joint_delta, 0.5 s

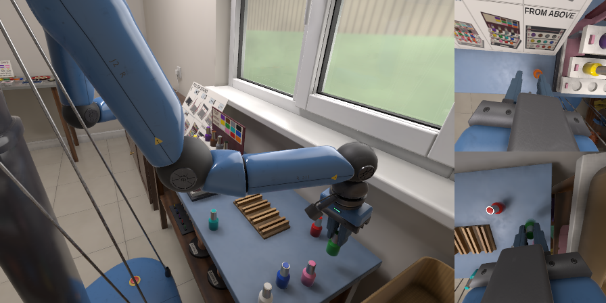R joints 21 18 78 5 -87 -27, 553 -381 100, 17 2 -98, 11 -99 0, 17. L joints 34 -12 117 13 -89 -39, 385 365 133, 34 -3 -94, -11 -99 0, 34. Torso joints 737. Base. Camera 112 -607 535, 43 78 -46, 88 -47 3

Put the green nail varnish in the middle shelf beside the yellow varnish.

R395388760484357611483 B500500500
